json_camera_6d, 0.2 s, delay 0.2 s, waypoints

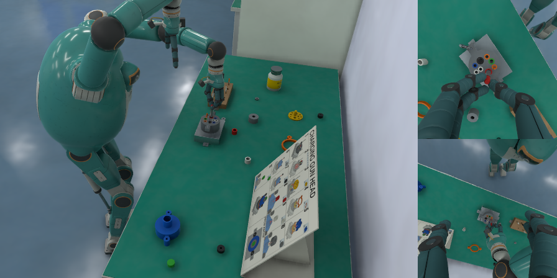R -131 -311 1415, -3 77 64, -19 -63 75, 126, tips 0 -75 146, 12 74 147, -12 74 147. L 18 -145 1620, -6 83 56, -62 -47 63, 0, tips 0 10 145, 12 -10 147, -12 -4 145. Base. Camera 1067, 3 -77 -64
{"right": {"position": [-0.131, -0.311, 1.415], "rotation": [-0.981, 0.105, -0.165, -0.194, -0.633, 0.749], "gripper": 0.126, "thumb": [0.000, -0.075, 0.146], "index": [0.012, 0.074, 0.147], "middle": [-0.012, 0.074, 0.147]}, "left": {"position": [0.018, -0.145, 1.620], "rotation": [-0.784, 0.309, -0.538, -0.618, -0.470, 0.631], "gripper": 0.000, "thumb": [0.000, 0.010, 0.145], "index": [0.012, -0.010, 0.147], "middle": [-0.012, -0.004, 0.145]}, "base": [0.000, 0.000, 0.000]}

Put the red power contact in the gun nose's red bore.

{"right": {"position": [-0.131, -0.311, 1.414], "rotation": [-0.981, 0.101, -0.167, -0.193, -0.634, 0.749], "gripper": 0.126, "thumb": [0.000, -0.075, 0.146], "index": [0.012, 0.074, 0.147], "middle": [-0.012, 0.074, 0.147]}, "left": {"position": [0.018, -0.143, 1.621], "rotation": [-0.784, 0.309, -0.538, -0.618, -0.470, 0.631], "gripper": 0.000, "thumb": [0.000, 0.006, 0.143], "index": [0.012, -0.003, 0.144], "middle": [-0.012, -0.005, 0.145]}, "base": [0.000, 0.000, 0.000]}
